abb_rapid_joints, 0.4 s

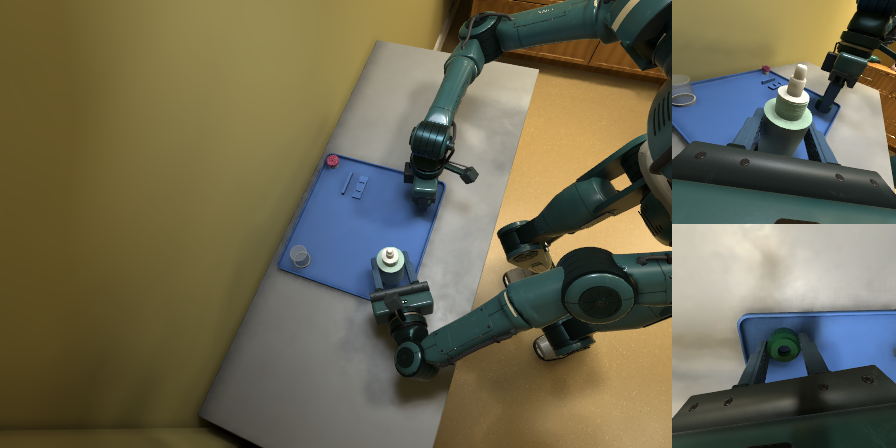R joints 49 41 -60 102 -119 96 -104, 445 -192 22, 1 1 -100, 42 91 1, 41. L joints 77 -20 135 33 -55 -91 52, 568 -53 63, -8 -97 -22, -100 8 0, 53. Torso joints 385. Base. Camera 648 237 886, 0 -44 -90, -96 26 -13
T_ROB_R: MoveAbsJ [48.9,40.6,-59.7,102.1,-119.4,95.7,-103.8], vmax, fine, tool0;
T_ROB_R: g_MoveTo 41.3;
T_ROB_L: MoveAbsJ [76.5,-19.5,135.3,33.2,-55.1,-90.8,52.3], vmax, fine, tool0;
T_ROB_L: g_MoveTo 52.9;
Set_torso [384.6];
Set_base [0.0,0.0,0.0];

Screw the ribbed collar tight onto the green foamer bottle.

T_ROB_R: MoveAbsJ [49.8,40.6,-59.6,102.2,-118.7,96.4,-104.6], vmax, fine, tool0;
T_ROB_R: g_MoveTo 30.8;
T_ROB_L: MoveAbsJ [76.4,-19.4,135.3,33.0,-55.1,-90.7,52.2], vmax, fine, tool0;
T_ROB_L: g_MoveTo 44.4;
Set_base [0.1,0.2,0.0];
